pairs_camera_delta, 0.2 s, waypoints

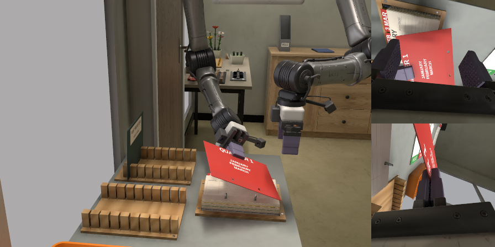R 143 90 1107, 9 54 -84, 47 -77 -44, 1. L 264 47 1027, 0 94 33, -12 32 -94, 94. Camera 593, 0 -95 -32

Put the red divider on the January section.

R: position x=+15 y=+16 z=+29 rotation rx=-1.7 ry=+7.2 rz=-5.7 grip=-1 | L: position x=+0 y=+0 z=+0
